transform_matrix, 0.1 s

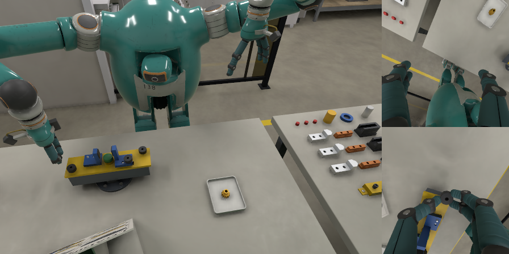R 421 -344 971, -3 0 -100, -93 -37 3, 14, tips 0 -16 144, 12 17 146, -12 14 145. L 300 270 1152, 1 0 -100, 42 -91 1, 126, tips 0 75 145, 12 -74 147, -12 -74 147. Base. Camera 939 -50 1548, -69 15 -70, 20 98 2
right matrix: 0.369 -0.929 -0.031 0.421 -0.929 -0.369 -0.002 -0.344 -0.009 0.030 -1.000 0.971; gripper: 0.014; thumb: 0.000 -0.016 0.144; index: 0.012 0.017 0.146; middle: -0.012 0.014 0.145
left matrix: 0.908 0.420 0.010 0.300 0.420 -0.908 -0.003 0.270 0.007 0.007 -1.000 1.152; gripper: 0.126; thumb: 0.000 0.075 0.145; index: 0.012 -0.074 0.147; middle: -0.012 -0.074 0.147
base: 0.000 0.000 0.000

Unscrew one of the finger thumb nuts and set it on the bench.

right matrix: 0.368 -0.929 -0.035 0.422 -0.930 -0.368 -0.008 -0.383 -0.005 0.036 -0.999 0.925; gripper: 0.000; thumb: 0.000 0.008 0.131; index: 0.012 -0.005 0.136; middle: -0.012 -0.005 0.136
left matrix: 0.908 0.420 0.010 0.300 0.420 -0.908 -0.003 0.270 0.008 0.007 -1.000 1.152
